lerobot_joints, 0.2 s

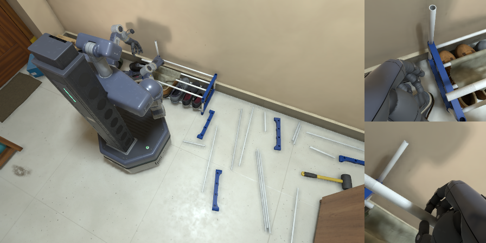R joints -39 21 -5 85 -41 -58 48, 542 69 335, 43 2 -90, 90 5 43, 2, tips 18 34 106, 18 57 107, 6 45 63, -10 43 56, -22 42 51. L joints 28 47 -15 70 35 -105 11, 542 265 375, -39 -44 -81, -90 -4 44, 74, tips 16 2 124, 19 -103 124, 6 -71 121, -12 -55 111, -21 -43 93. Torso joints 42. Base. Camera -406 -697 1586, 40 26 -88, 46 -89 -5
{"right_j1.pos": -39.3, "right_j2.pos": 20.6, "right_j3.pos": -4.8, "right_j4.pos": 85.1, "right_j5.pos": -41.3, "right_j6.pos": -58.4, "right_j7.pos": 47.6, "right_grip.pos": 2, "right_thumb_x.pos": 17.6, "right_thumb_y.pos": 34.0, "right_thumb_z.pos": 105.5, "right_index_x.pos": 18.5, "right_index_y.pos": 57.4, "right_index_z.pos": 107.3, "right_middle_x.pos": 6.3, "right_middle_y.pos": 44.8, "right_middle_z.pos": 62.6, "right_ring_x.pos": -9.9, "right_ring_y.pos": 43.1, "right_ring_z.pos": 55.8, "right_little_x.pos": -21.7, "right_little_y.pos": 41.7, "right_little_z.pos": 51.2, "left_j1.pos": 28.2, "left_j2.pos": 46.8, "left_j3.pos": -15.0, "left_j4.pos": 70.3, "left_j5.pos": 34.5, "left_j6.pos": -104.8, "left_j7.pos": 10.9, "left_grip.pos": 77, "left_thumb_x.pos": 16.5, "left_thumb_y.pos": 1.6, "left_thumb_z.pos": 123.5, "left_index_x.pos": 19.5, "left_index_y.pos": -103.3, "left_index_z.pos": 124.3, "left_middle_x.pos": 6.4, "left_middle_y.pos": -71.2, "left_middle_z.pos": 120.8, "left_ring_x.pos": -11.8, "left_ring_y.pos": -54.8, "left_ring_z.pos": 110.8, "left_little_x.pos": -21.4, "left_little_y.pos": -43.3, "left_little_z.pos": 93.2, "t1.pos": 41.9, "forward.pos": 0.0, "left.pos": 0.0, "turn_left.pos": 0.0}

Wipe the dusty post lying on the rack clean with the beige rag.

{"right_j1.pos": -39.3, "right_j2.pos": 20.6, "right_j3.pos": -4.8, "right_j4.pos": 85.1, "right_j5.pos": -41.3, "right_j6.pos": -58.4, "right_j7.pos": 47.6, "right_grip.pos": 0, "right_thumb_x.pos": 20.3, "right_thumb_y.pos": 52.2, "right_thumb_z.pos": 95.3, "right_index_x.pos": 22.7, "right_index_y.pos": 38.4, "right_index_z.pos": 95.0, "right_middle_x.pos": 6.3, "right_middle_y.pos": 44.8, "right_middle_z.pos": 62.5, "right_ring_x.pos": -10.0, "right_ring_y.pos": 43.4, "right_ring_z.pos": 55.5, "right_little_x.pos": -21.3, "right_little_y.pos": 41.7, "right_little_z.pos": 51.2, "left_j1.pos": 28.2, "left_j2.pos": 46.8, "left_j3.pos": -15.0, "left_j4.pos": 70.3, "left_j5.pos": 34.5, "left_j6.pos": -104.8, "left_j7.pos": 10.9, "left_grip.pos": 100, "left_thumb_x.pos": 15.5, "left_thumb_y.pos": 11.6, "left_thumb_z.pos": 123.5, "left_index_x.pos": 21.5, "left_index_y.pos": -105.3, "left_index_z.pos": 124.3, "left_middle_x.pos": 5.4, "left_middle_y.pos": -98.2, "left_middle_z.pos": 125.8, "left_ring_x.pos": -12.8, "left_ring_y.pos": -104.8, "left_ring_z.pos": 121.8, "left_little_x.pos": -29.9, "left_little_y.pos": -98.6, "left_little_z.pos": 105.3, "t1.pos": 41.9, "forward.pos": 0.1, "left.pos": 0.0, "turn_left.pos": 0.0}
